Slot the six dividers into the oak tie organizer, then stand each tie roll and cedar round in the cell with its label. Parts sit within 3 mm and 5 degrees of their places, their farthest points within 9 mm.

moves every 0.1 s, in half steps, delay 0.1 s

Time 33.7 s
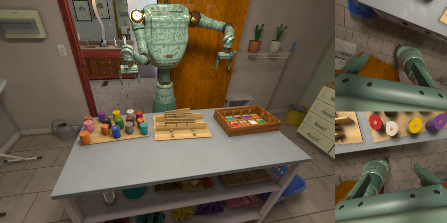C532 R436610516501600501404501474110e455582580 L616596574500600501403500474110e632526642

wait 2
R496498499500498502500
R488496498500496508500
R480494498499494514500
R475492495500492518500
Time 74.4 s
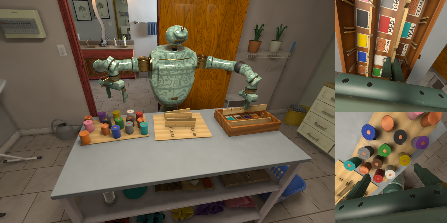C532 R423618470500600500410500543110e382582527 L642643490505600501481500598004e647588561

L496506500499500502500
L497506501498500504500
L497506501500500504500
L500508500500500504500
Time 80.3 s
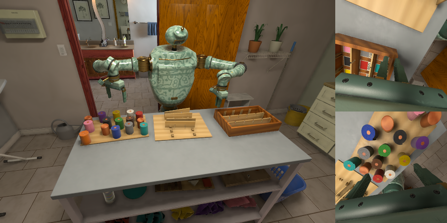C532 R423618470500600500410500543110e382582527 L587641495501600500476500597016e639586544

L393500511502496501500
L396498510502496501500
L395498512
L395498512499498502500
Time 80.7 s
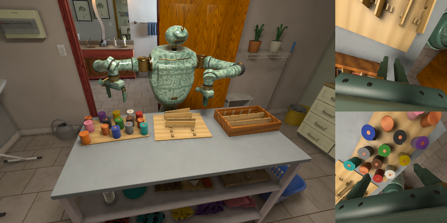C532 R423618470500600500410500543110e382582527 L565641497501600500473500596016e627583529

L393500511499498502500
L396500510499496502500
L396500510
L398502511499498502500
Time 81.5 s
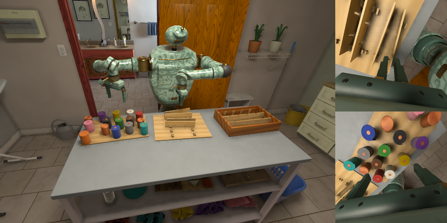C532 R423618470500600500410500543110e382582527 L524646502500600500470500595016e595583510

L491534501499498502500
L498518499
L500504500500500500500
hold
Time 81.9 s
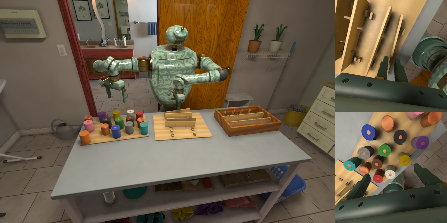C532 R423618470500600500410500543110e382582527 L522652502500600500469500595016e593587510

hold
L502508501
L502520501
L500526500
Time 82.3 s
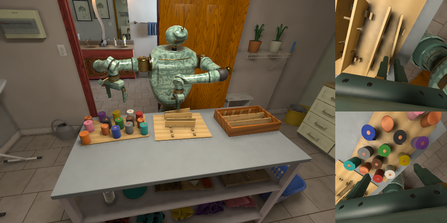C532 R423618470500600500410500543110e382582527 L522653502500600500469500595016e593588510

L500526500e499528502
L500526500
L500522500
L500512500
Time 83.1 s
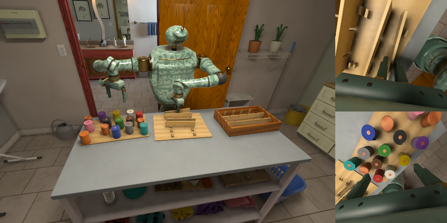C532 R423618470500600500410500543110e382582527 L522660502500600500469500595016e593594510

L500498500
hold
hold
L499496502
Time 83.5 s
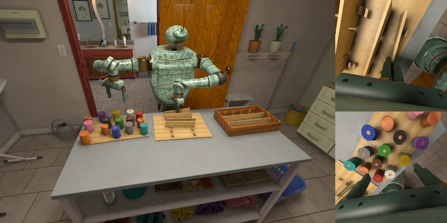C532 R423618470500600500410500543110e382582527 L522660502500600500469500595004e593594510

L499478502
L500454500
L500428500
L504410502
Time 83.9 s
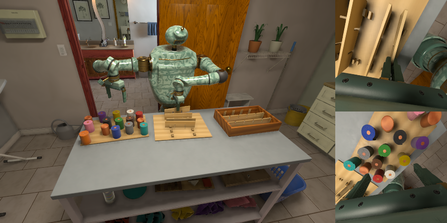C532 R423618470500600500410500543110e382582527 L522651502500600500469500595004e594586510

L520406500500492500500
L538412497500484500500
L568440494501480498500e558456527
L593468491503476499500e578482537
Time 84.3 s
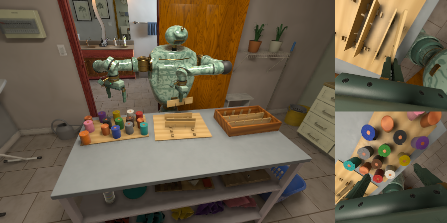C532 R423618470500600500410500543110e382583527 L530633501500600499460500592004e601573513

L606490491503474499500
L609498490501472498500
L608502491502472496500
L607502489502470496500
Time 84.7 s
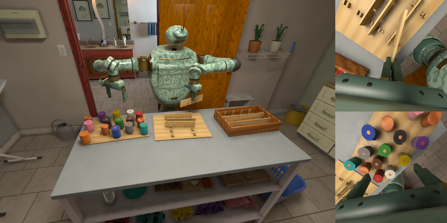C532 R423618470500600500410500543110e382582527 L552632499500600501443500582004e620572524

L607500489501470498500
L608500491501470498500
L606500491501468498500
L606500491501468498500
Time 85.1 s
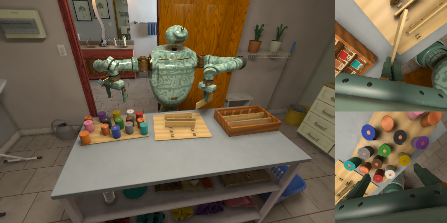C532 R423618470500600500410500543110e382582527 L575632496501600502426499567004e633573538

L606500491501468498500
L604500490502468496500
L606500491502468496500
L604500490501468498500
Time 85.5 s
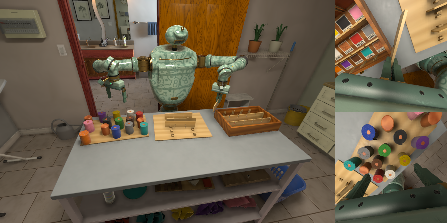C532 R423618470500600500410500543110e382582527 L598633494502600503412500548004e641574550

L604500490501468498500
L604500490503470499500
L606498491501470498500
L606500491501468498500
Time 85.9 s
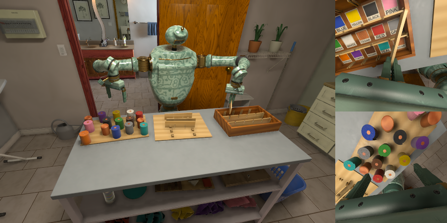C532 R423618470500600500410500543110e382582527 L620633492501600505403499526004e645576557

L604500490501470498500
L602500489501472498500
L604498490501472498500
L606498491501472498500
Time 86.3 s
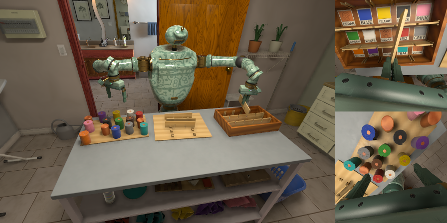C532 R423618470500600500410500543110e382582527 L642633490500600506400500505004e645577559

L604500490501474498500
L596504489501476498500
L585514488501478498500
L567524491499484497500
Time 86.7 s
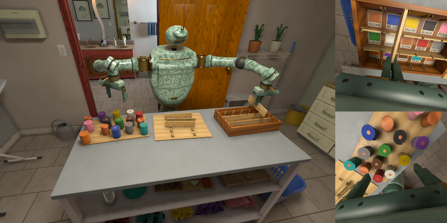C532 R423618470500600500410500543110e382582527 L663634488498600507401499486004e643579553

L544532495499490497500
L521532496498494499500
L508522497
hold
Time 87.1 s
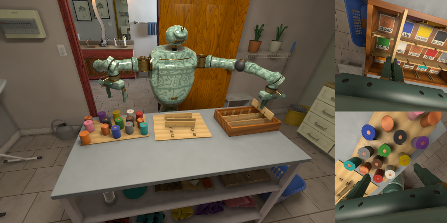C532 R423618470500600500410500543110e382582527 L670640487498600507402500481004e642582550

hold
hold
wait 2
L497504501503500499500
L497508501
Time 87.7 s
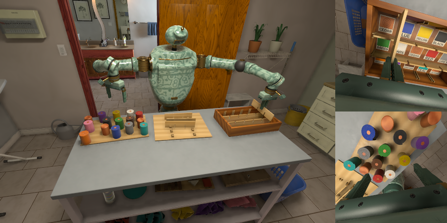C532 R423618470500600500410500543110e382582527 L670641487499600506402500481004e642582550

L497510501
L500510500
L501508498
L500506496
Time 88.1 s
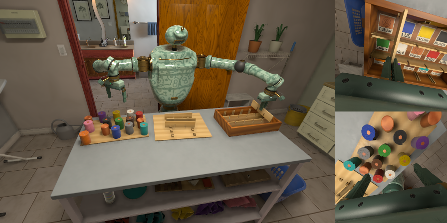C532 R423618470500600500410500543110e382582527 L669643487499600508402501481004e642583549

L500504496498500499500
L501506498
L500506500496500498500
L499508502494500500500
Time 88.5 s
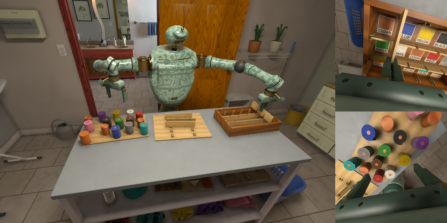C532 R423618470500600500410500543110e382582527 L669644486499600507402501481004e642584549

L499508502492500499500
L498510504492500499500
L500510504
L499510502
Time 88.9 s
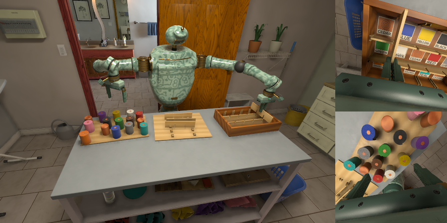C532 R423618470500600500410500543110e382582527 L669647487500600501402501481004e644585554

L500510500
L500510500
L501510503
L499510502
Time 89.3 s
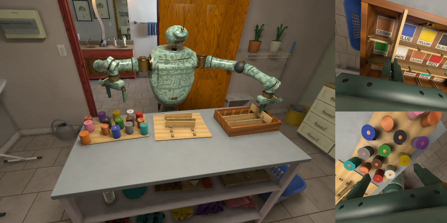C532 R423618470500600500410500543110e382582527 L669649487500600501402501481004e643586553

L499512502
L500512500
L500512500
L500512500
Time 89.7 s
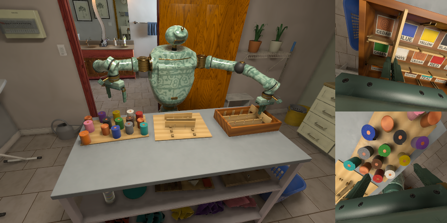C532 R423618470500600500410500543110e382582527 L669651487500600501402501481004e643587553

L499512502
L499512502
L499512502
L500512500
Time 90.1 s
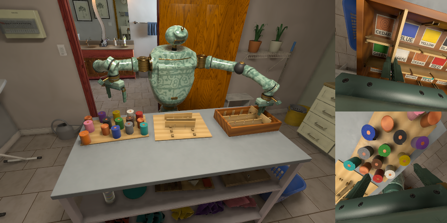C532 R423618470500600500410500543110e382582527 L669654487501600501402501481004e643588553

L500512500
L500512500
L500512500
L500512500
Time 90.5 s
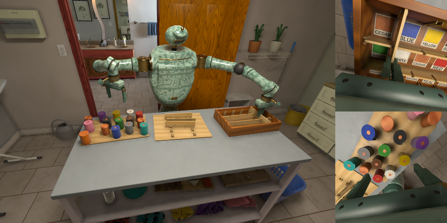C532 R423618470500600500410500543110e382582527 L669656487500600502402501481004e643589552

L500514500
L500512500
L499512502
L499512502
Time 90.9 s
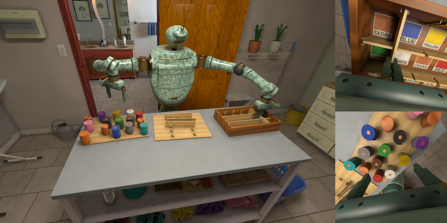C532 R423618470500600500410500543110e382582527 L669659487500600501402501481004e643590552

L500512500
L500510500
hold
hold
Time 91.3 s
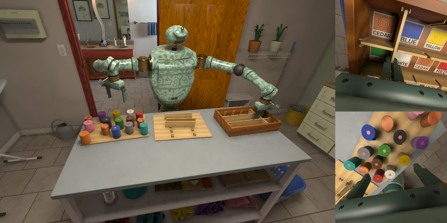C532 R423618470500600500410500543110e382582527 L669660487500600501402501481004e643591552

L500500500
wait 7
L500500500500500500512
hold
hold
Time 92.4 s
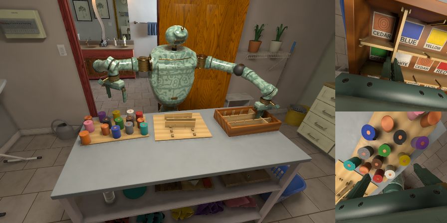C532 R423618470500600500410500543110e382582527 L669660487500600501402501481016e643591552

hold
L499496502
L499482502
L499462502
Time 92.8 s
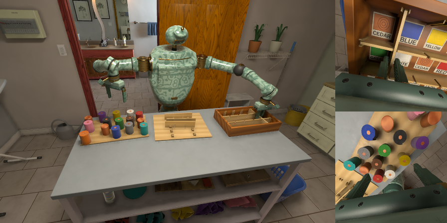C532 R423618470500600500410500543110e382582527 L669659487500600501402501481016e643590552

L493436501500504500500
L482416501500510500500
L453426504500518500500
L422452504500524500500
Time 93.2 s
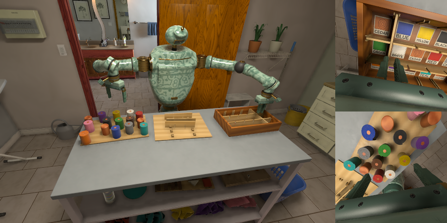C532 R423618470500600500410500543110e382582527 L665645487501600501401501488016e645584556

L401476504502528501500
L393492502501530503500
L393500502501532503500
L390500503499534502500e499492497
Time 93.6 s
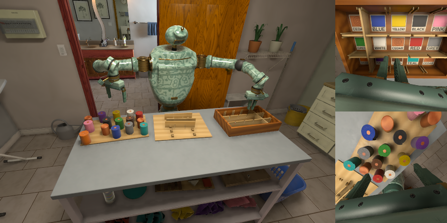C532 R423618470500600500410500543110e382582527 L643641487501600501400501509016e646583559

L387500504499536502500
L387500504501536503500
L390502503502536501500
L390502503502536501500
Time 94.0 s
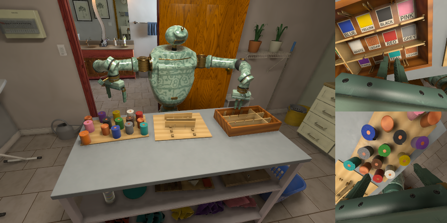C532 R423618470500600500410500543110e382582527 L620641488501600500406501535016e644582556

L390500503501536503500
L390500503501538503500
L391500502499538502500
L393500502500536500500
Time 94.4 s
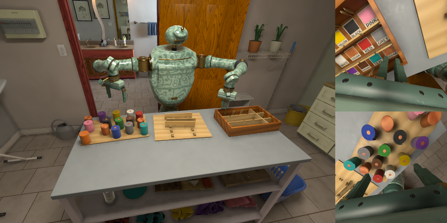C532 R423618470500600500410500543110e382582527 L597641488500600500419500559016e640582546

L392500504500536500500
L392498504500538500500
L392498504501536503500
L393500502501536503500
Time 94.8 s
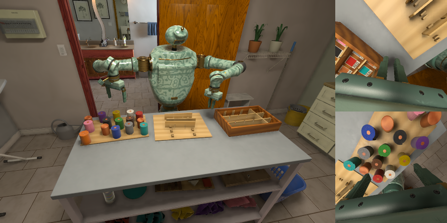C532 R423618470500600500410500543110e382582527 L574641489501600500438500579016e630581533

L392500504499534502500
L392498504500534500500
L394498503500534500500
L394500503499532502500
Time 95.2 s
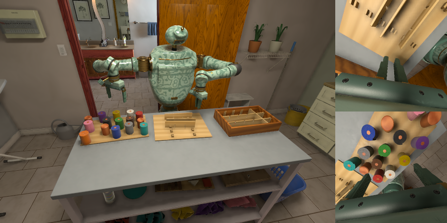C532 R423618470500600500410500543110e382582527 L551641489501600501460500592016e616581520

L392502504499530502500
L396506504499530502500
L414520503499526502500
L434536502499520502500
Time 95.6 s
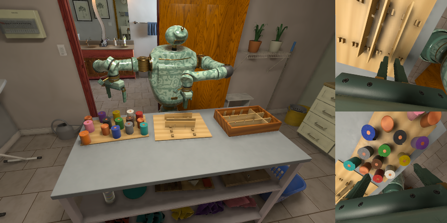C532 R423618470500600500410500543110e382582527 L529643490500600500481500598016e598583511

L459544500500514500500
L483542499500508500500
L496528500
hold
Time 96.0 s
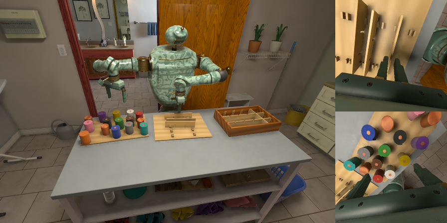C532 R423618470500600500410500543110e382582527 L523652490500600501488499599016e593589510

hold
hold
L500510500497500501500
L502520501
L501526503
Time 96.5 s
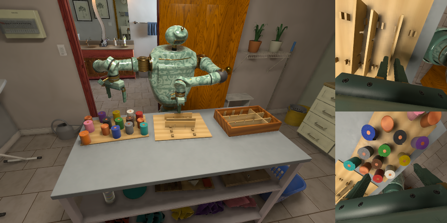C532 R423618470500600500410500543110e382582527 L523653490500600500488500599016e593591510

L502528501
L500526500
L499522502
L499512502
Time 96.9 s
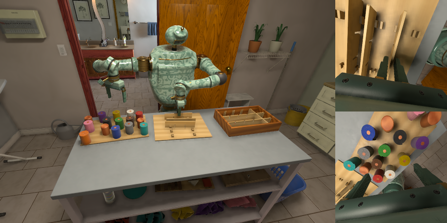C532 R423618470500600500410500543110e382582527 L524659490500600500488500599016e593595510

hold
hold
L499498502500500500484
hold
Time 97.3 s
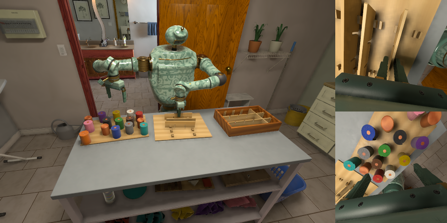C532 R423618470500600500410500543110e382582527 L523660490500600500488500599011e593595510

hold
L502500501
L502496501
L500476500
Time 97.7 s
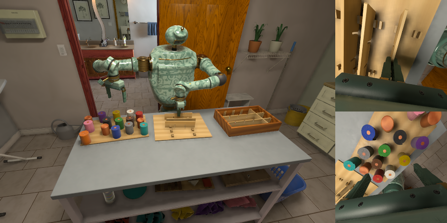C532 R423618470500600500410500543110e382582527 L524660490500600500488500599004e593595510

L500448500
L500422500e503450497
L504406500500498500500e507438499
L526402500500488500500e521430507
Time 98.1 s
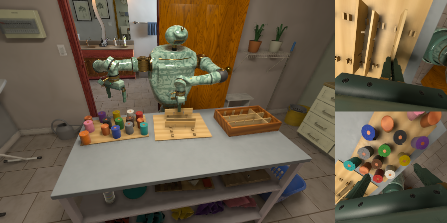C532 R423618470500600500410500543110e382582527 L524645490499600499488501599004e594585510

L550414500501476498500
L580446497501468498500
L601478497503466499500
L611494495503464499500
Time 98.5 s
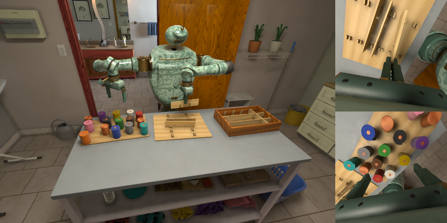C532 R423618470500600500410500543110e382582527 L539633489500600500467500594004e607575516

L611498495501462498500
L611500495501460498500
L608500496502460496500
L604500494502460496500
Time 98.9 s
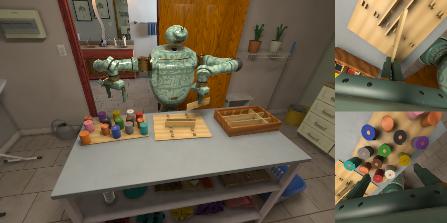C532 R423618470500600500410500543110e382582527 L563632488501600501442500581004e623573527

L602500495501460498500
L601500497501462498500
L602500495503462499500
L600498495503460499500
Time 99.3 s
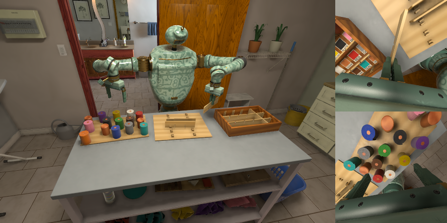C532 R423618470500600500410500543110e382582527 L585633487501600502421500561004e634573538

L597500496501460498500
L599500496501462498500
L601498497501462498500
L604498496501460498500
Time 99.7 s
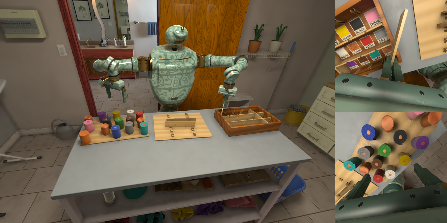C532 R423618470500600500410500543110e382582527 L606633486501600504407500536004e640574547

L604500494501460498500
L606500495503462499500
L608500496503462499500
L608500496501464498500
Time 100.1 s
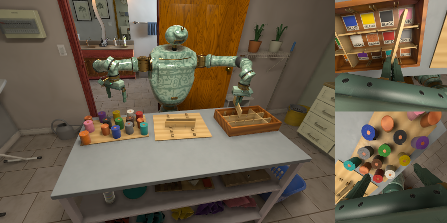C532 R423618470500600500410500543110e382582527 L629633485500600506400499507004e643575553

L606502495501466498500
L593512496501470498500
L576522495501476498500
L547532496500484500500
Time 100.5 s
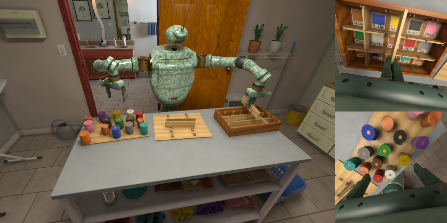C532 R423618470500600500410500543110e382582527 L649635484499600507401500485004e643577552

L525536498498492499500
L509524499
hold
L497500501500500500500
